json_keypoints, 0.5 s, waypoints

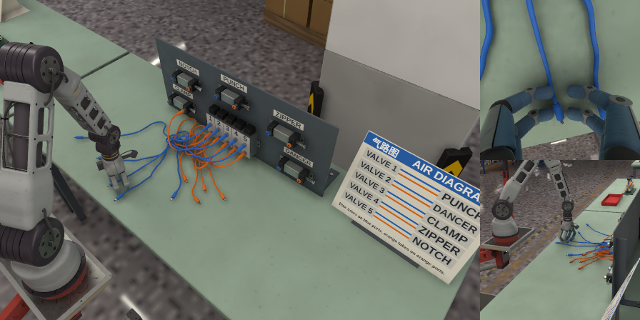R 626 190 2, -7 3 -100, -33 -94 -1, 17, tips 18 -16 129, 18 17 131, -18 17 130, -18 -17 131. Base. Camera 278 -740 1089, 50 45 -74, 65 -76 -2
{"arm": {"points": [634.3, 186.3, 121.2, 632.1, 207.7, 1.7, 619.9, 172.5, 1.4], "thumb": [18.2, -15.9, 129.1], "index": [18.4, 17.3, 131.0], "middle": [-18.4, 16.8, 130.3], "ring": [-18.4, -16.8, 130.7]}, "base": [0.0, 0.0, 0.000]}

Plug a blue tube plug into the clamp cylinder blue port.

{"arm": {"points": [635.6, 187.5, 127.3, 630.0, 206.5, 7.7, 619.8, 174.4, 7.8], "thumb": [18.2, -15.1, 129.0], "index": [18.4, 11.1, 128.0], "middle": [-18.4, 10.7, 127.5], "ring": [-18.4, -10.5, 127.7]}, "base": [0.1, 0.0, 0.000]}
